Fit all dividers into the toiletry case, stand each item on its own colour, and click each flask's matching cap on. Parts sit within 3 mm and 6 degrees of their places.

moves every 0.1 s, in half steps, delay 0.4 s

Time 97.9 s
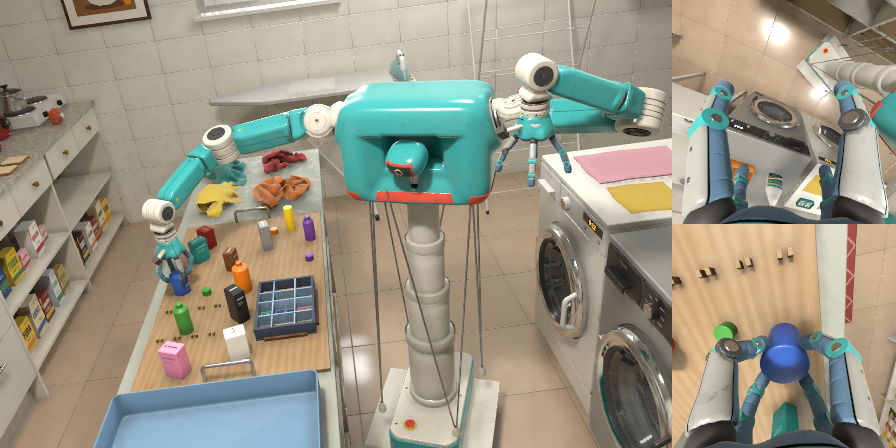C528 R352728622500600501440499580047t500471624i530500623m500531623r470500623e393651677 L590644553500600501405500532126t500573623i573500623m500427623r427500623e653623568

R564426467
R579444458500502498500
R588462452500502498500
R592478451500502500500
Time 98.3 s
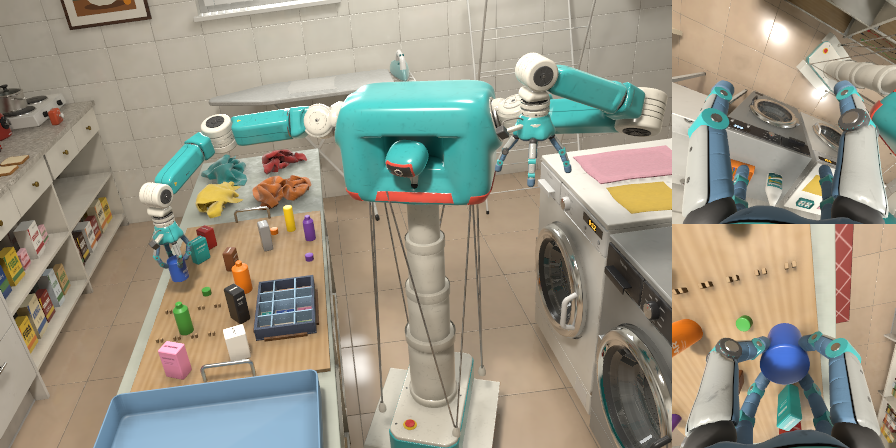C528 R356711620500600501441499580046t500471623i530500623m500531623r471500623e392640680 L590643553500600501405500532126t500573623i573500623m500427623r427500623e653623568

R595490448500502500500
R595496448
R595496450500502498500
R593496450
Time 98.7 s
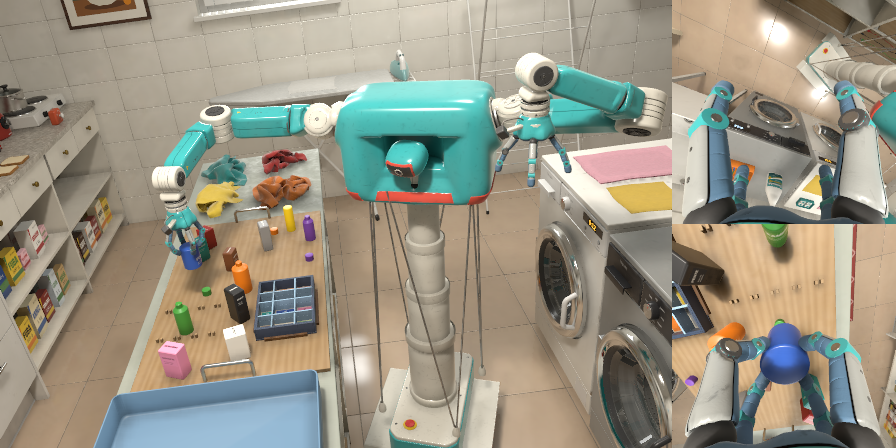C528 R373701610500600501442499581046t500471623i530500623m500531623r471500623e392637678 L590644553500600501405500532126t500573623i573500623m500427623r427500623e653623568

R593498450500502500500
R595500450500504500500
R595502450
R592508451
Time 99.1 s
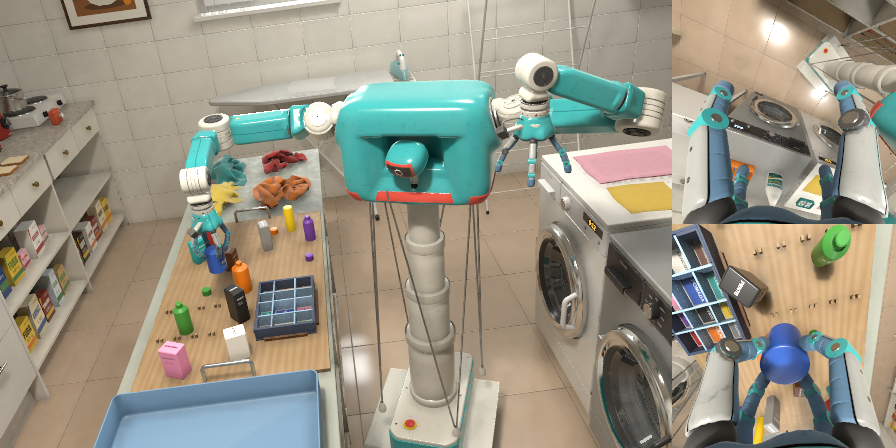C528 R394700598500600501443499582046t500471623i530500623m500531623r471500623e392644669 L590644553500600501405500532126t500573623i573500623m500427623r427500623e653623568

R588516454500502500500
R573522461
R557530471
R543542480
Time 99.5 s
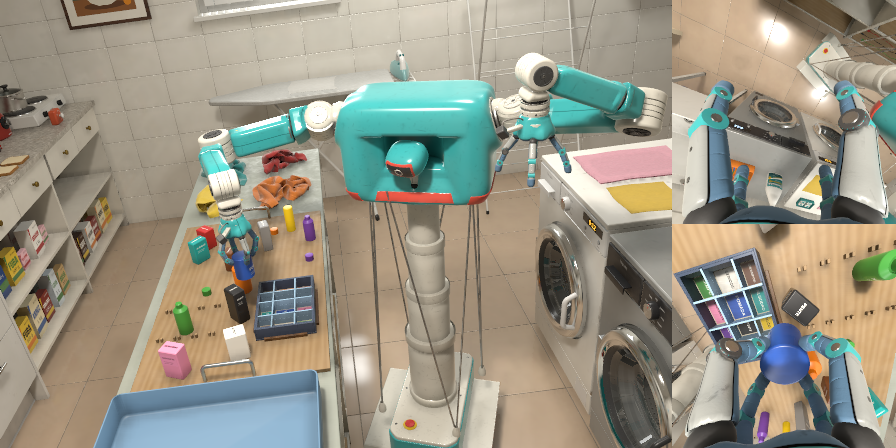C528 R415701587500600501445499583046t500471623i530500623m500531623r471500623e394652654 L590644553500600501405500532126t500573623i573500623m500427623r427500623e653623568

R531548485500502498500
R519546492
R508540498500500500500
R502522502
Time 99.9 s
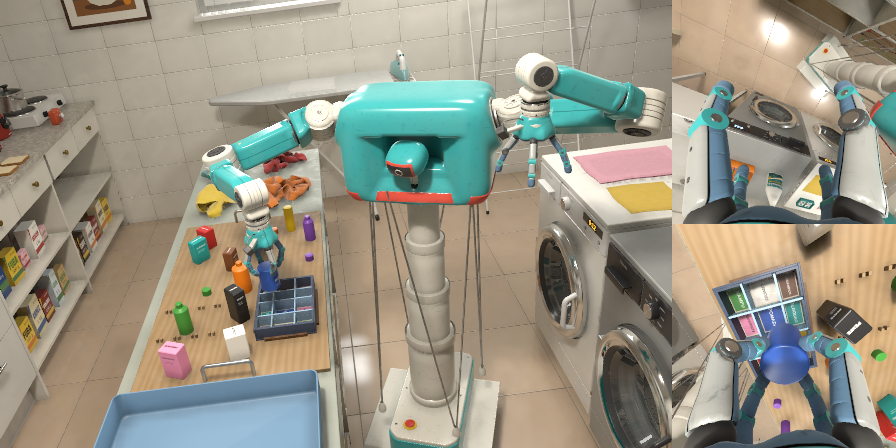C528 R429707579500600501445499584046t500471623i530500623m500531623r471500623e399659643 L590644553500600501405499532126t500573623i573500623m500427623r427500623e653623568

hold
hold
hold
R500500502
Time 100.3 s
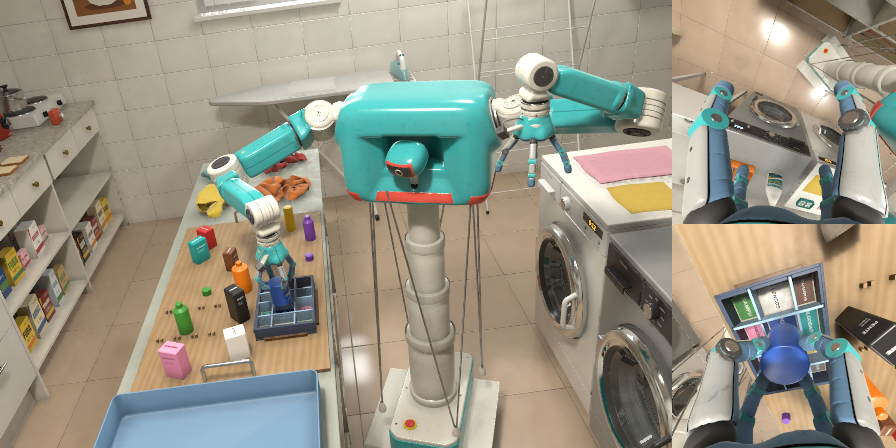C528 R433717577500600501446499584046t500471623i530500623m500531623r471500623e401664641 L590644553500600501405499532126t500573623i573500623m500427623r427500623e653623568

R501504504
R503508503500500502500
R502510502
R500514502
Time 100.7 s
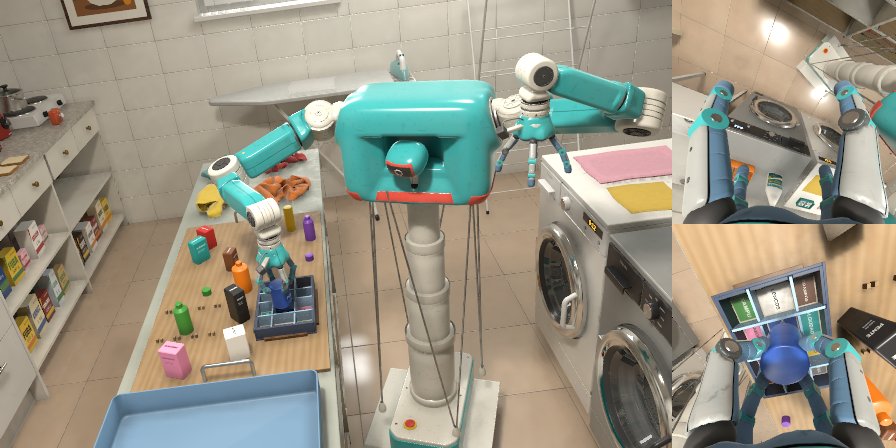C528 R433718577500600501446499584046t500471623i530500623m500531623r471500623e401664641 L590644553500600501405499532126t500573623i573500623m500427623r427500623e653623568

R500518502
R500524502
R500526502
R500522502
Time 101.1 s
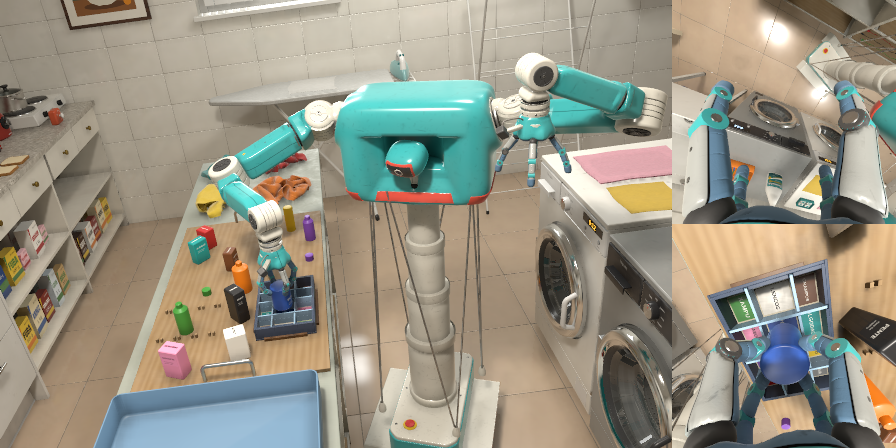C528 R433720577499600501446498584046t500471623i530500623m500531623r471500623e402665641 L590644553500600501405499532126t500573623i573500623m500427623r427500623e653623568

R500514502
R500506502
hold
hold
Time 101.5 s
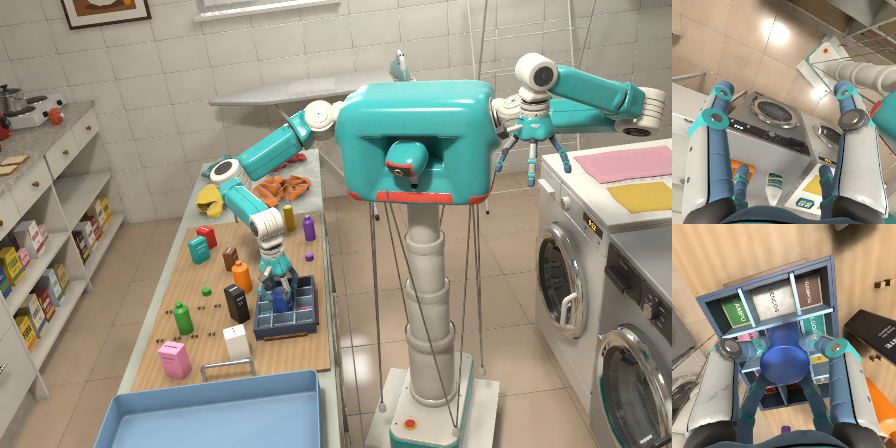C528 R433726577499600501446498584046t500471623i530500623m500531623r471500623e402668642 L590644553500600501405499532126t500573623i573500623m500427623r427500623e653623568

R502496500
Rt500512496i485500495m500483495r515500495
R502498500t500504499i495500499m500494499r505500499
Rt500499500i501500500m500501500r499500500
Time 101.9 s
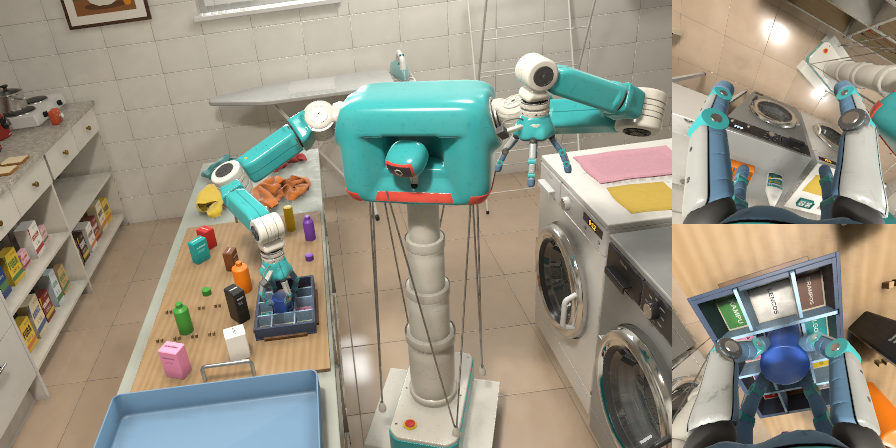C528 R433728577499600501446498584046t500471623i530500623m500531623r471500623e403668642 L590644553500600501405499532126t500573623i573500623m500427623r427500623e653623568

Rt500498500i502500500m500502500r498500500
Rt500497500i503500500m500503500r497500500
Rt500496500i504500500m500504500r496500500
Rt500494500i505500500m500505500r495500500
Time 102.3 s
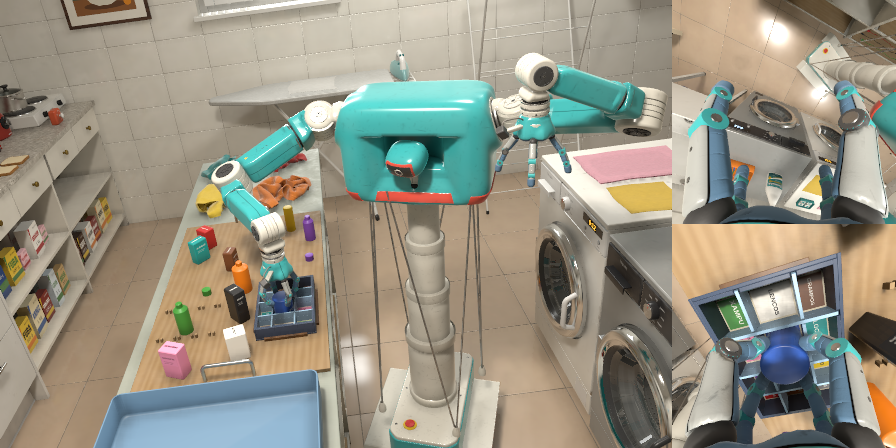C528 R433728577499600501446498584049t500470624i531500623m500532624r469500623e403668641 L590644553500600501405499532126t500573623i573500623m500427623r427500623e653623568

Rm500503500
hold
hold
hold
hold
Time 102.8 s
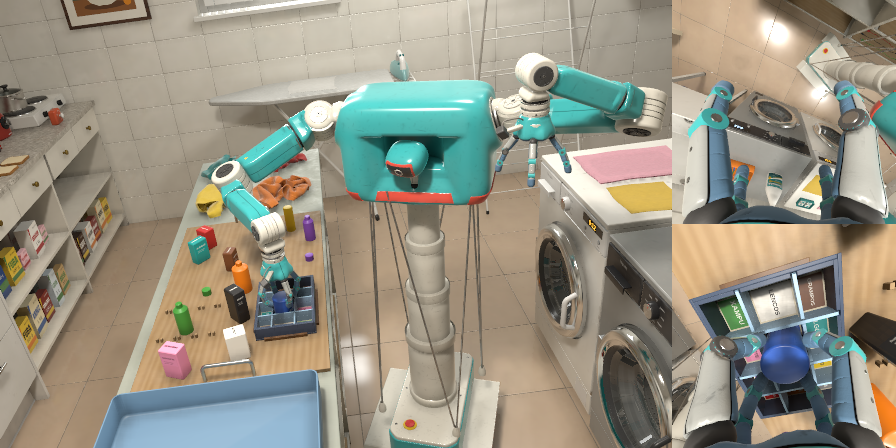C528 R433728577499600501446498584060t500464624i536500623m500537624r464500624e403668641 L590644553500600501405499532126t500573623i573500623m500427623r427500623e653623568

hold
R500496502
R500492502
R500478502
R500460502
R498442502
R498436502
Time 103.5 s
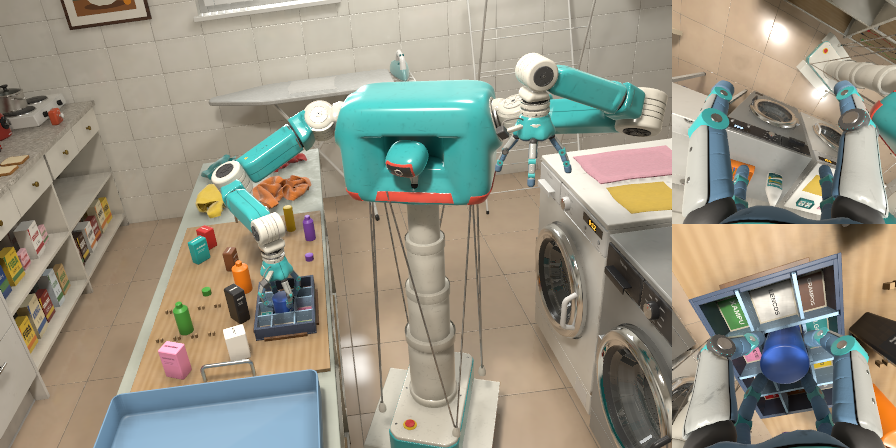C528 R433728577499600501446498584061t500463624i537500623m500537624r463500623e403668641 L590644553500600501405499532126t500573623i573500623m500427623r427500623e653623568

R500446502
R500462502
R500480502
hold
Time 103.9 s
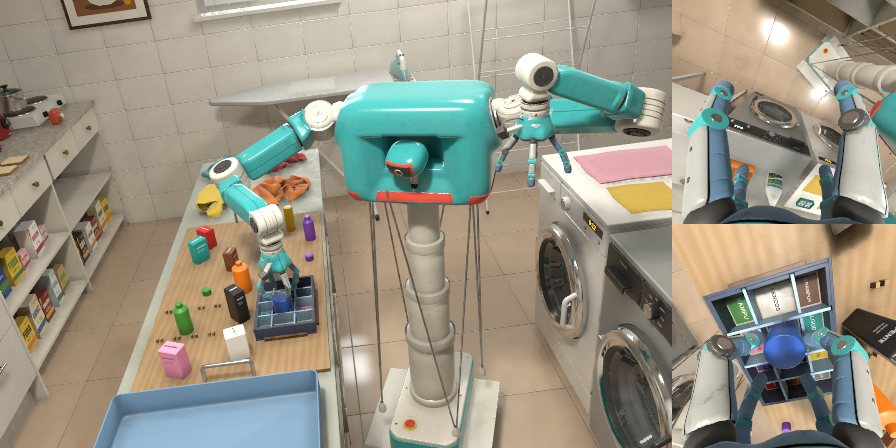C528 R433718577499600501446499584061t500463624i537500623m500537624r463500623e401663641 L590644553500600501405499532126t500573623i573500623m500427623r427500623e653623568

hold
hold
Rt500498500i503500501m500502500r497500500
Rt500490502i514500501m500510502r482500502
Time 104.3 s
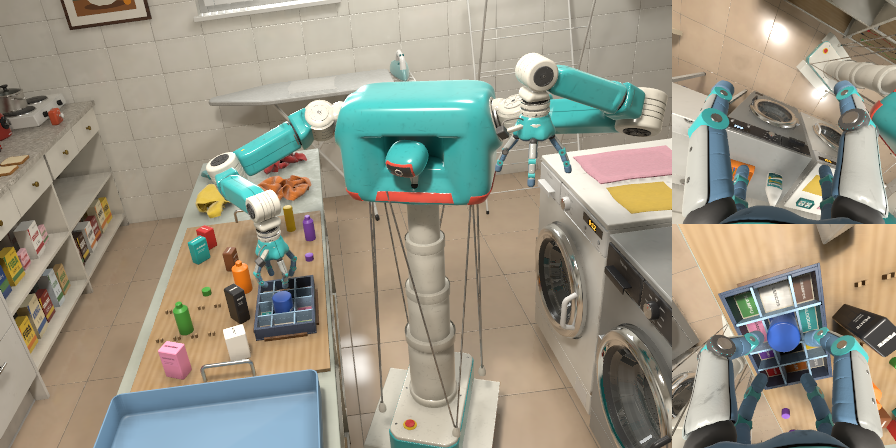C528 R433712577499600501446498584061t500463624i537500623m500537624r463500623e400661641 L590644553500600501405499532126t500573623i573500623m500427623r427500623e653623568

Rt500479502i536500498m500523502r461500497
Rt500470500i548500489m500530500r452500489
Rt500478498i543500484m500525497
Rt500485497i522500489r479500489
Ri509500494r488500491
Rt500497499i505500496
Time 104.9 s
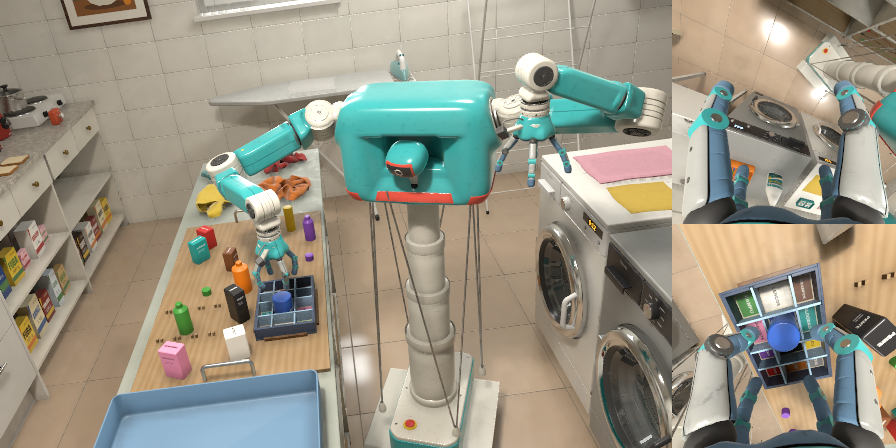C528 R433712577499600501446498584092t500447626i561500625m500553626r437500625e400661641 L590644553500600501405499532126t500573623i573500623m500427623r427500623e653623568

hold
R492496512500504500500t500509500i504500497m500491500
R480496531500510500500t500512500m500488500
R463498555498518500500t500511500m500488500
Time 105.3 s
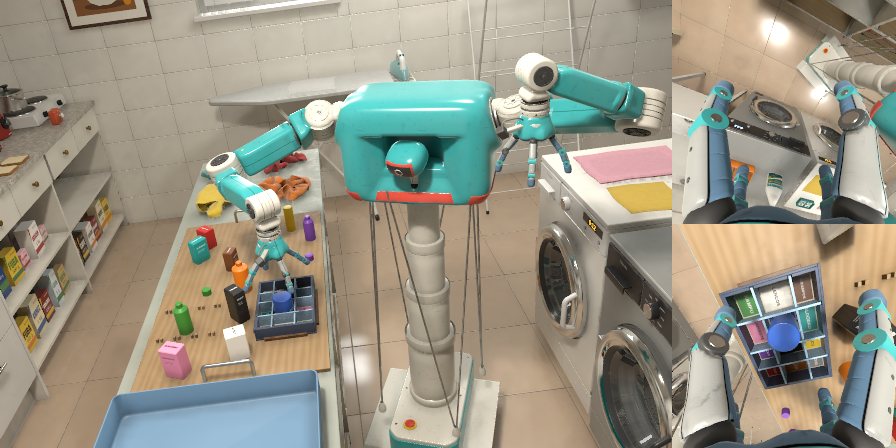C528 R433712577499600501446498584126t500427623i592500612m500572623r407500611e400661641 L590644553500600501405499532126t500573623i573500623m500427623r427500623e653623568

R450498577498524500500t500508500m500489500
R443498586500528500500t500506500m500489500
R442498589500530500500t500505500m500489500
R442498589500530500500t500506500m500489500
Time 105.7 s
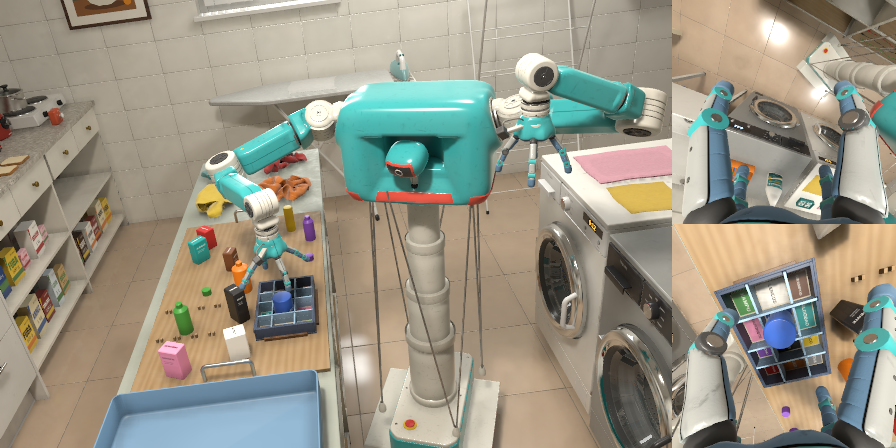C528 R430712582499600501450499587112t500437624i597500608m500562623r404500609e397659648 L590644553500600501405499532126t500573623i573500623m500427623r427500623e653623568

R442498589500530498500t500507500m500488500
R442498589500528498500t500508500m500488500
R440498589500530500500t500508500m500488500
R441498587498530500500t500508500m500495500
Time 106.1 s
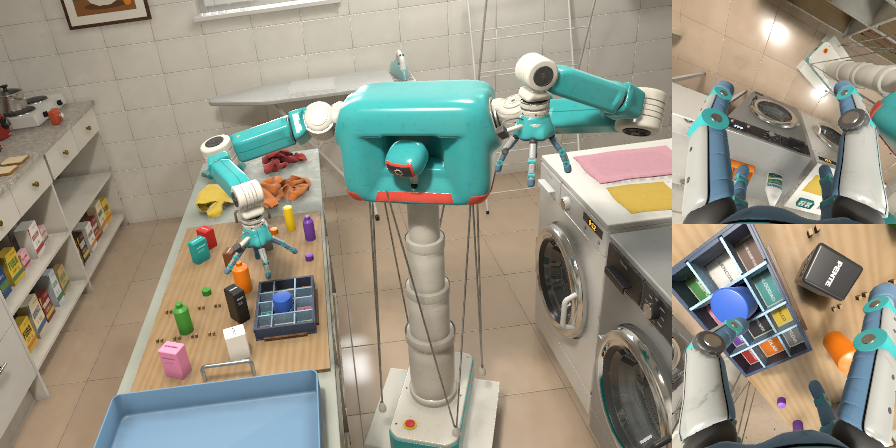C528 R418712600499600500470499595091t500445624i597500608m500549623r404500609e392649670 L590644553500600501405499532126t500573623i573500623m500427623r427500623e653623568

R442500589498528500500t500507500m500496500
R443502586500528500500t500511500
R441504585500528500500t500503499i499500501m500493498
R446510578500526500500t500503500m500499500
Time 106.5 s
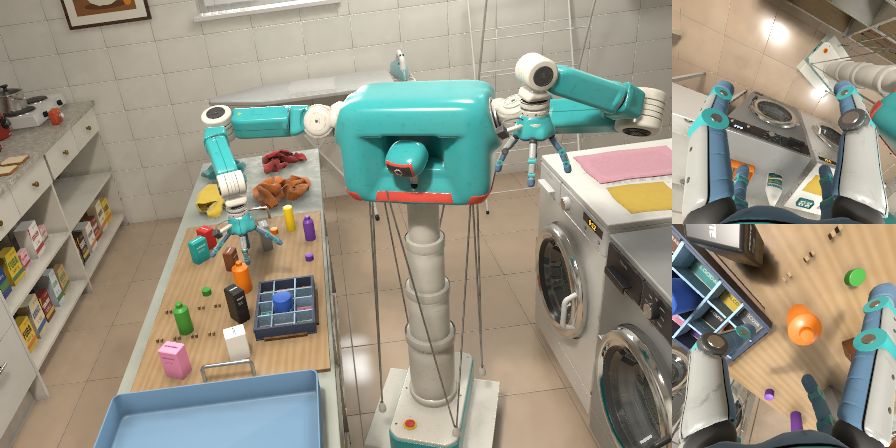C528 R405712620500600500492500600068t500455624i597500608m500536623r404500609e395630688 L590643554500600501405499532126t500573623i573500623m500427623r427500623e653623567

R454518568500522500500t500504499m500496499
R466526551500516500500t500510498i498500501m500491498r502500502
R482530529500510500500t500502500i500500499m500499500r499500500
R493524514t500499501i501500499m500504501
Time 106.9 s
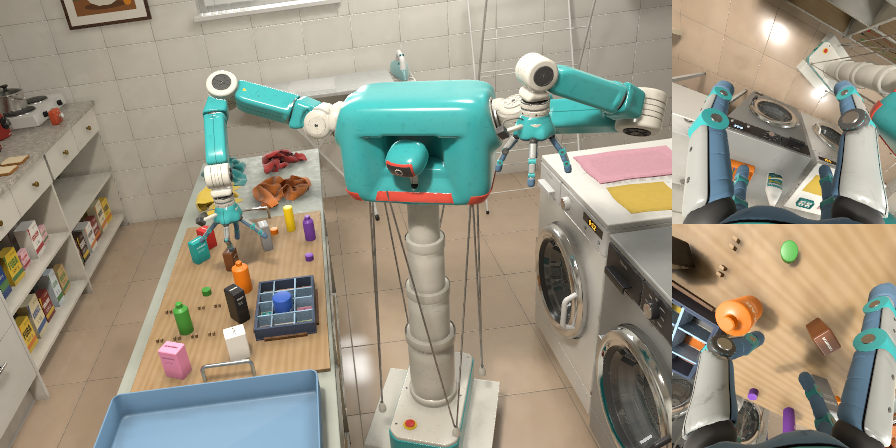C528 R393713638500600499513501599055t500463623i596500608m500531623r404500609e401610692 L590644553500600501405499532126t500573623i573500623m500427623r427500623e653623567

hold
R500500502
hold
hold
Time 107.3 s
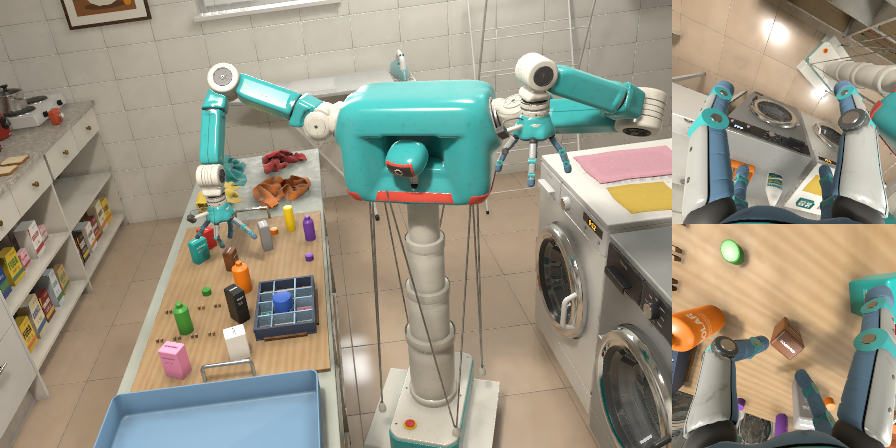C528 R387720647501600499524501597045t500469623i595500609m500527622r404500609e401611692 L590643554500600501405499532126t500573623i573500623m500427623r427500623e653623568

R502512502
R504524501
R502528502502500502500
R500526502t500505500m500496500
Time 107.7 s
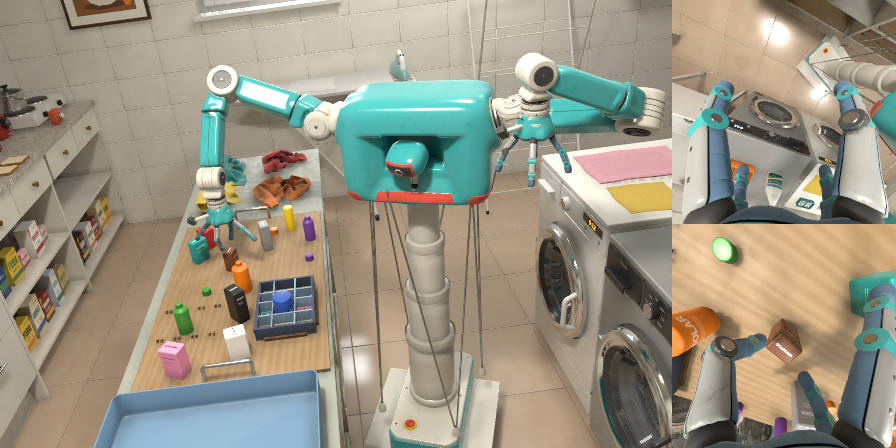C528 R386720648500600499524501597052t500467623i596500608m500532623r403500608e401611692 L590643553500600501405499532126t500573623i573500623m500427623r427500623e653623568

R500522500500498500500t500506500m500495500
R500518500t500506500m500495500
R500512502500500500500t500506500m500495500
Rt500506500m500495500
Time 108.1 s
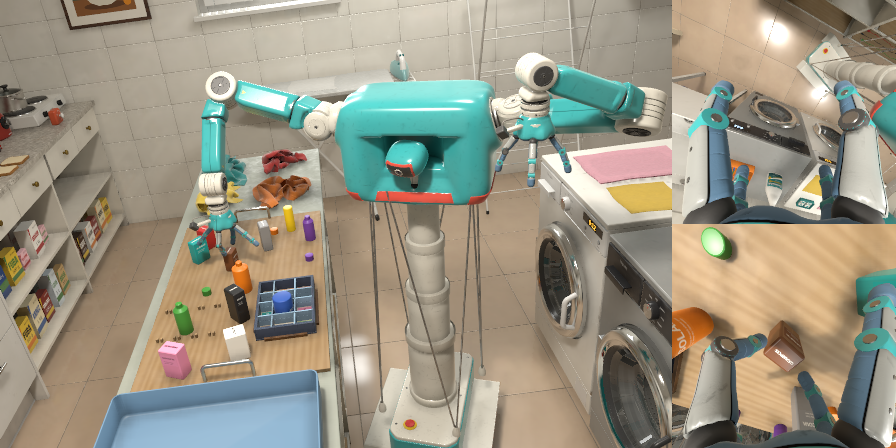C528 R387726648500600500524500597050t500468623i596500608m500532623r403500608e399617693 L590643553500600501405499532126t500573623i573500623m500427623r427500623e653623568

Rt500502500m500499500
Rt500506497i498500501m500491497r502500502
Rt500511494i495500504m500484493r505500504
Rt500515493i495500504m500479490r505500504
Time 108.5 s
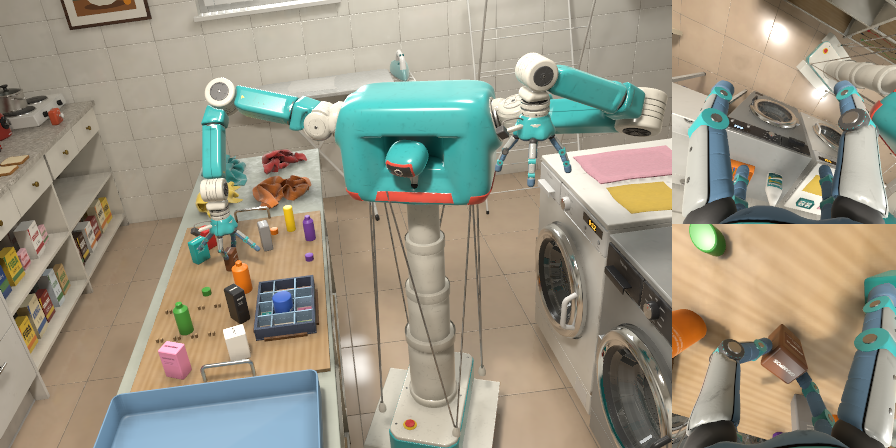C528 R387729648500600500523500597039t500475624i596500608m500527624r403500608e398620693 L590644553500600501405499532126t500573623i573500623m500427623r427500623e653623568

Rt500514494i495500504m500480491r505500504
R500496500i495500504r505500504
Ri495500504r505500504
Ri494500504r506500504
Ri494500504r506500504
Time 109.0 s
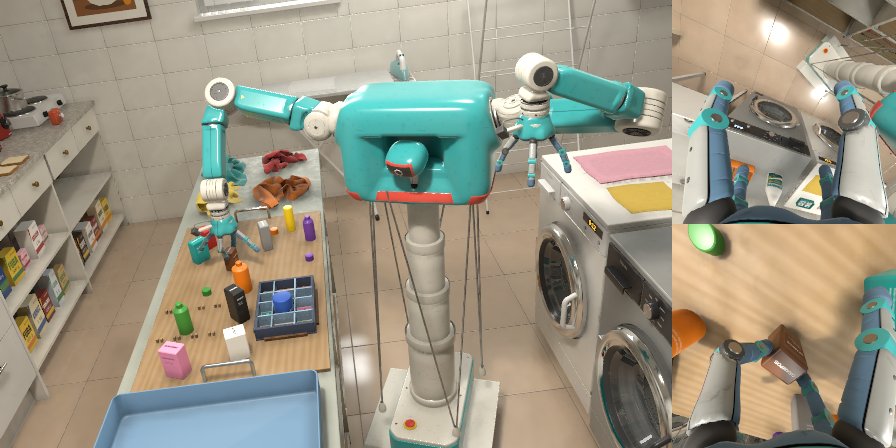C528 R387729648500600500523500597037t500476623i592500612m500526623r408500612e398620693 L590643553500600501405499532126t500573623i573500623m500427623r427500623e653623568

Ri494500503r505500503e502506508
Ri494500503r505500503
Ri494500503e503512514
Re502516518
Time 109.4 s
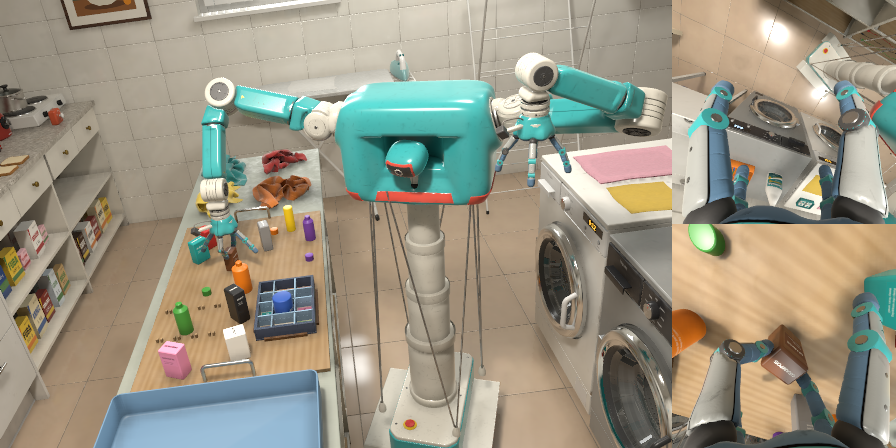C528 R387729648500600500523500597037t500476623i586500617m500526623r414500617e398620693 L590643553500600501405499532126t500573623i573500623m500427623r427500623e653623568

Ri496500502r502500501e502524528
Re503536540
Re504550546
Rr502500501e509558551
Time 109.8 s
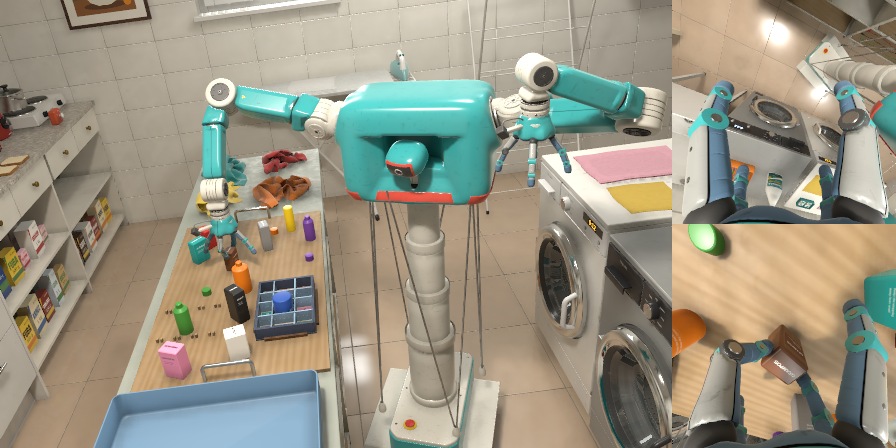C528 R387730648500600501523499597037t500476623i579500620m500526623r419500620e398622695 L590644554500600501405500532126t500573623i573500623m500427623r427500623e653623568

Re509558541
Re508540527
hold
hold
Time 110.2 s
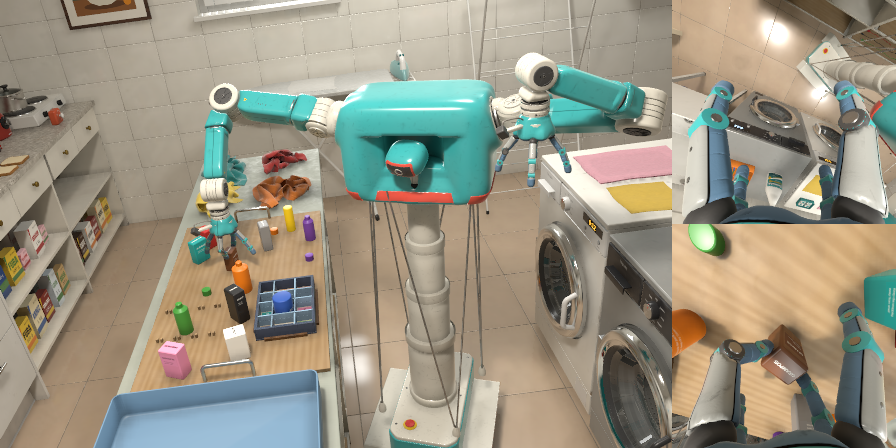C528 R387729648500600500523500597037t500476623i576500622m500526623r421500620e399633705 L590643553500600501405499532126t500573623i573500623m500427623r427500623e653623568

hold
hold
R500498502
Re505528515
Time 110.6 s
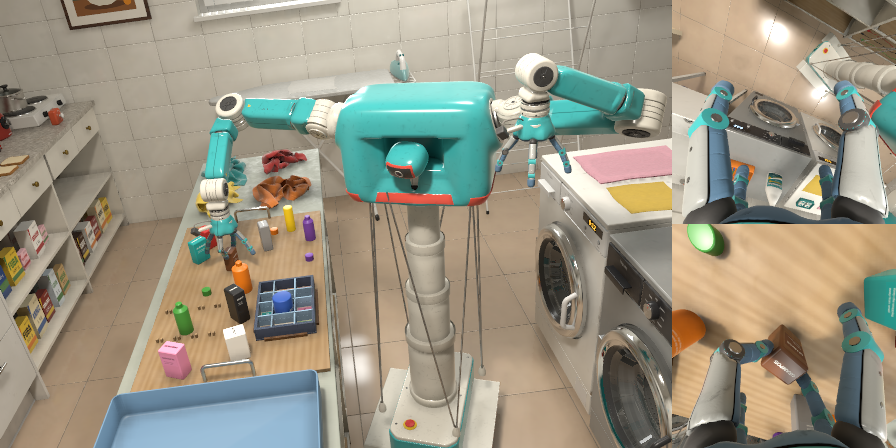C528 R387729648500600500523500597037t500476623i576500622m500526623r422500621e400638708 L590644554500600501405500532126t500573623i573500623m500427623r427500623e653623567

Re512558528
Re517572531 Le503496503
R502498502e520574526
R502498500e521570520
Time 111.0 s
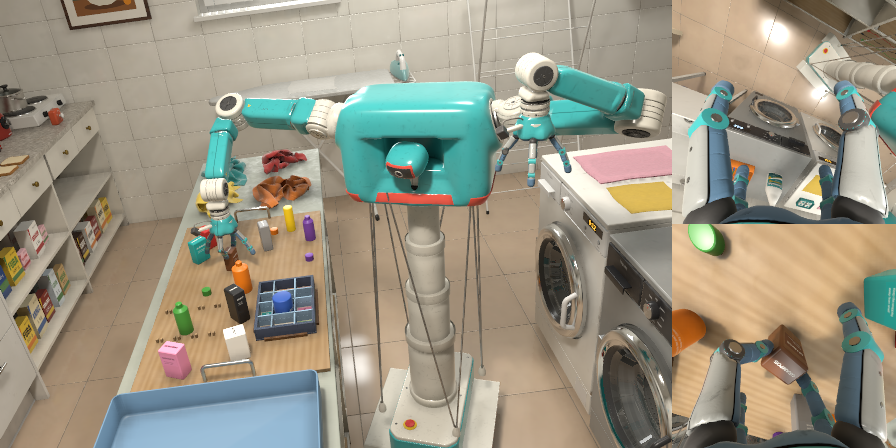C528 R387729648500600501523500597037t500476623i576500622m500526623r422500621e401640709 L590644553500600501405499532126t500573623i573500623m500427623r427500623e653623567

Re521568514
Re525572509
R502486500e520552508
R502462500e505508505
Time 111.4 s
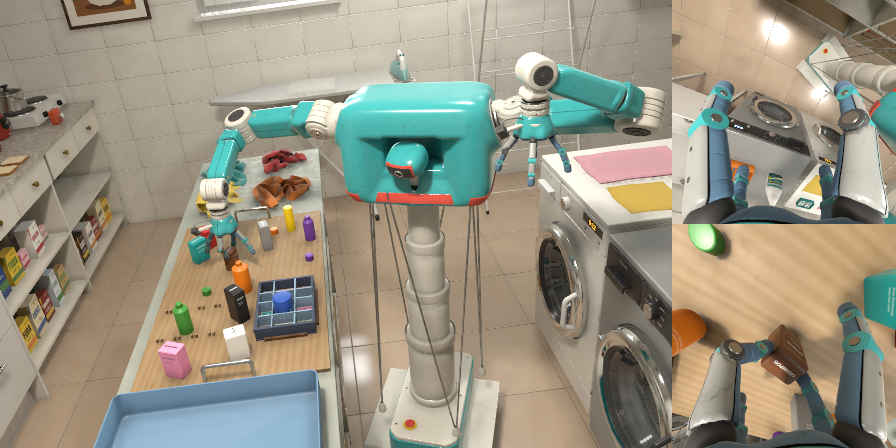C528 R387729648500600500523500597037t500476623i576500622m500526623r422500621e405655715 L590643554500600501405499532126t500573623i573500623m500427623r427500623e653623568

R501434496e494480501
R505412487500498500500e487466495
R512408473
R519414457500496500500
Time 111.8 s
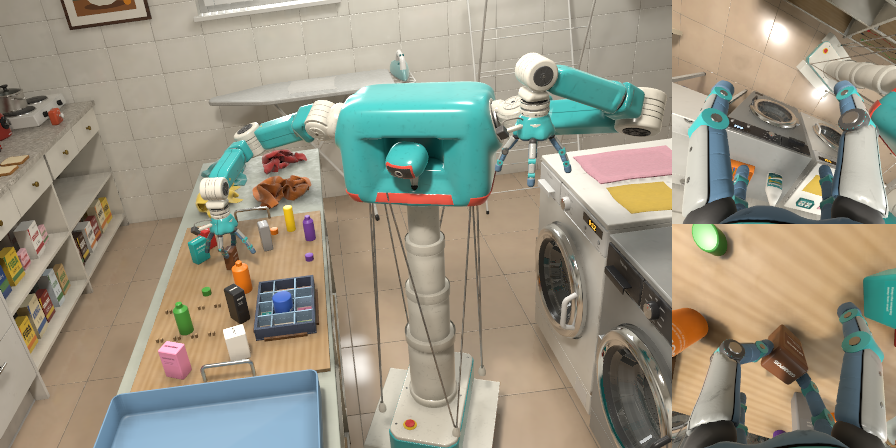C528 R387726648500600500523500597037t500476623i576500622m500526623r422500621e408665717 L590643554500600501405500532126t500573623i573500623m500427623r427500623e653623568

R525428439500494500500
R530442424500492498500
R534460415500492498500
R536476412500492500500
